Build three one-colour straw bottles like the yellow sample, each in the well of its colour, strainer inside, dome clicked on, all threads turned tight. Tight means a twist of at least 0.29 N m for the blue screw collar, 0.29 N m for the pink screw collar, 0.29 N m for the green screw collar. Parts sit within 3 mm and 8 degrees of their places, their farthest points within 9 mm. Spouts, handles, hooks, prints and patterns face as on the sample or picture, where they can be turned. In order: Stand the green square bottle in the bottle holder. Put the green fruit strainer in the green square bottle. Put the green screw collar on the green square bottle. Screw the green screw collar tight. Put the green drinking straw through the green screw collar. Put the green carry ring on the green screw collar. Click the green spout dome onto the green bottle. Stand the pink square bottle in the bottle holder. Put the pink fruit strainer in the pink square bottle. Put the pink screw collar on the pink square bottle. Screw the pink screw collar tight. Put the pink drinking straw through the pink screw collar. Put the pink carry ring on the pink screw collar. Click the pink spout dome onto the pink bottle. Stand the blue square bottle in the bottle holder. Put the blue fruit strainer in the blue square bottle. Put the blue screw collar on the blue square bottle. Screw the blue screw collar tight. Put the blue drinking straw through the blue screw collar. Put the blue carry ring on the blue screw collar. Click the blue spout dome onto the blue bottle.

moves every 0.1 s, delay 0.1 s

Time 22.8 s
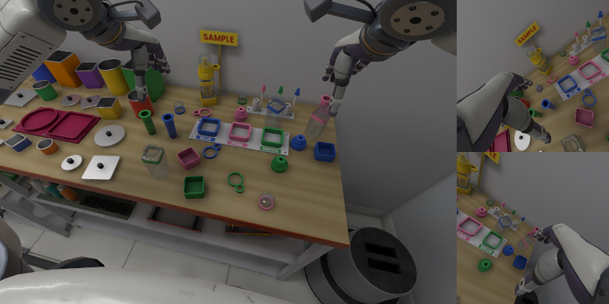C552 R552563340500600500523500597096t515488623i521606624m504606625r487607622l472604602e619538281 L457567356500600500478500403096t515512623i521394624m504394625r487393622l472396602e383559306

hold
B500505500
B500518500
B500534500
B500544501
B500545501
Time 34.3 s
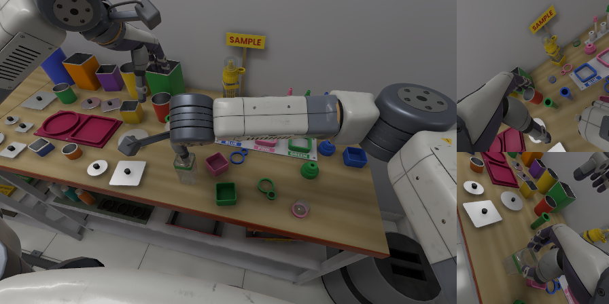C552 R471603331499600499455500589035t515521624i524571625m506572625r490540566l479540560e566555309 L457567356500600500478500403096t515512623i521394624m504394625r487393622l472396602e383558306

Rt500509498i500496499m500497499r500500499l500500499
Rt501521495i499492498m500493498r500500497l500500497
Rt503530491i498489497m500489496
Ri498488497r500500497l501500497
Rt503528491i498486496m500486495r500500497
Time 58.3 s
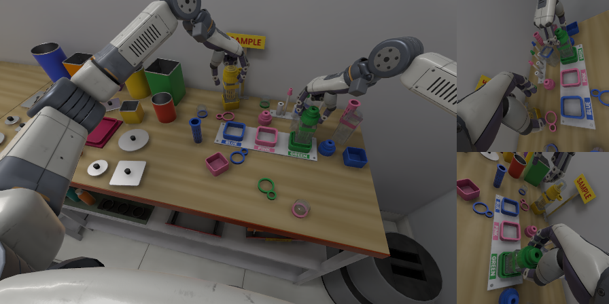C552 R559598363501600498432502573041t515517624i524574626m505574625r490543556l478542551e621554279 L500584386500600500404500471054t515488624i523419625m507419625r490460566l479461560e422566330

R501501499500545500500
R500502500500548500500
R500502500500552499500
R500501500499556499500
R500501500499558500500t502535489m501483494
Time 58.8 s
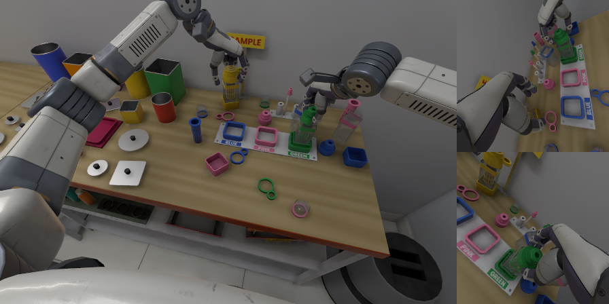C552 R559598363499600499508501600041t515517624i524574626m505574625r490543556l478542551e619550282 L500584386500600500404500471054t515488624i523419625m507419625r490460566l479461560e422566330

R500501500499559500500e462498533
R500501500499559499500
R499502499499559499500e454487531 Le500499501
R499502499499559499500e453474526
R500501499499555499500e454469521
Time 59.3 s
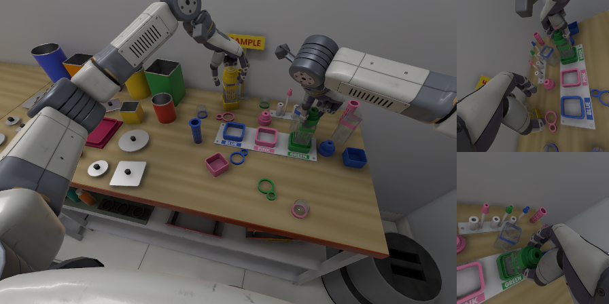C552 R559599364498600501589502545041t513517624i524574626m507574625r490543556l478542551e600548297 L500584386500600500404500471054t515488624i523419625m507419625r490460566l479461560e422566330

R500501499499547500500e459475516
R500501499499533500500t505536489e472486509
R500500499499516500500
hold
hold
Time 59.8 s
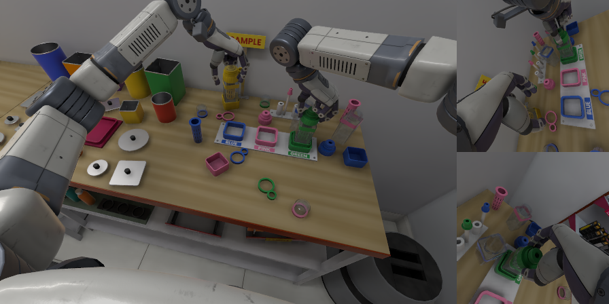C552 R559598363499600501597501478041t514517624i524574626m507574625r490543556l478542551e584538304 L500584386500600500404500471054t515488624i523419625m507419625r490460566l479461560e422566330

R500501500500500501500
Rt503528493i498486497m499487496
R500501500500500500500t501510499i499495499m500495499
Rt500499500i500501500m500501500
Rt500497500i500503500m500503500
